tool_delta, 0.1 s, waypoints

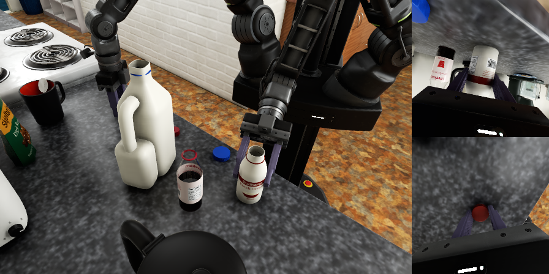R -262 498 718, 0 100 0, 15 0 99, 38. L 108 447 397, -34 37 -86, 93 0 -36, 56. Camera 512, 1 65 76, 100 -2 0

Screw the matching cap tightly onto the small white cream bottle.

R499500495500500501492 L500500499500500500497
